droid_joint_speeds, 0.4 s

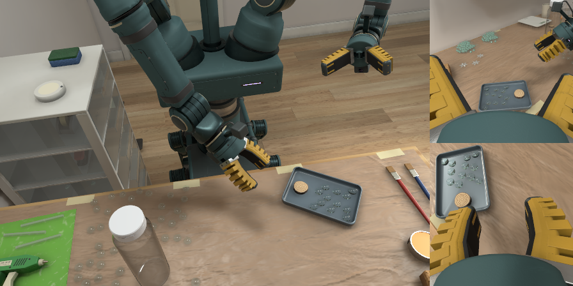R joints -8 47 0 125 144 31 -12, 528 28 119, 49 63 -61, 79 -61 0, 48. L joints 47 18 -6 146 91 76 -16, 387 278 253, 81 -58 -7, -57 -78 -26, 87. Torso joints 86. Camera 954 -79 661, -70 4 -71, 13 99 -7

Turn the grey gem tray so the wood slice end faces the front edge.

[-0.72, 0.40, -0.28, -0.33, 0.29, -0.24, 0.28, 0.47, 0.00, 0.01, 0.00, 0.00, 0.00, 0.00, -0.01, 0.00, 0.002]
